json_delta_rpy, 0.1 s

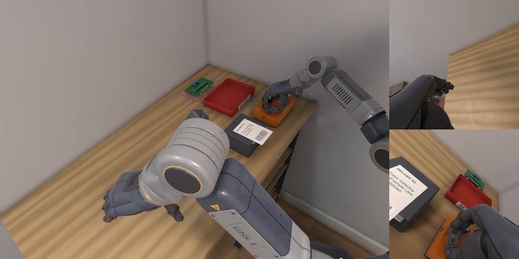R 335 -411 73, -1 1 -100, 94 -34 -1, 16, tips 16 32 123, 24 63 125, 6 63 124, -10 40 59, -21 40 53. L 553 154 277, 0 0 -100, -100 0 0, 96, tips 15 12 123, 21 -106 124, 4 -106 125, -13 -107 122, -28 -104 102. Base. Camera 375 325 697, 26 -66 -71, -96 -28 -9

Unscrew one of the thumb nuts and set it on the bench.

{"right": {"position": {"x": -0.1, "y": -0.2, "z": -0.4}, "rotation": {"roll": 0.0, "pitch": -0.1, "yaw": 11.6}, "grip": 0.01}}
